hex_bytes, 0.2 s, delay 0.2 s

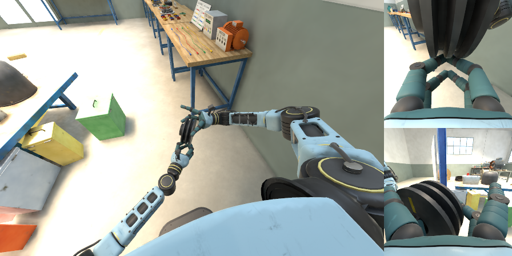R -35 453 391, -96 -17 -23, -23 0 97, 112, tips 19 -94 114, 19 80 125, -19 16 129, -19 -26 130. L -21 571 337, 35 14 93, 94 -1 -35, 0, tips 18 3 129, 19 -7 130, -19 -5 130, -19 5 130. Base. Head -22 52. Camera 1376, 0 79 61, 100 0 0

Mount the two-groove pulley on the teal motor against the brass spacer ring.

8DE7FE8268008008000008008008008008008008008008008008008008D47FE7E5800800800FFA800800800800800800800800800800800800800800800800800
